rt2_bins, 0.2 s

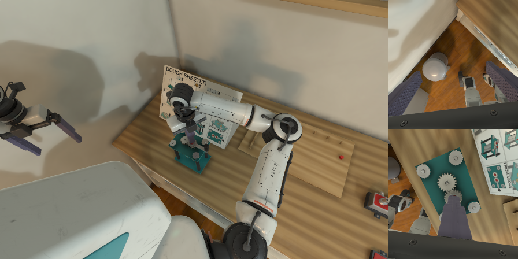R 446 -222 210, 2 0 -100, 18 -98 0, 0. L 506 223 349, 0 0 -100, 0 -100 0, 128. Base. Camera 45 -180 890, 54 -8 -84, -30 -95 -10

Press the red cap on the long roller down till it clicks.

0 127 128 139 128 128 128 255 128 128 128 128 128 128 0 128 128 128
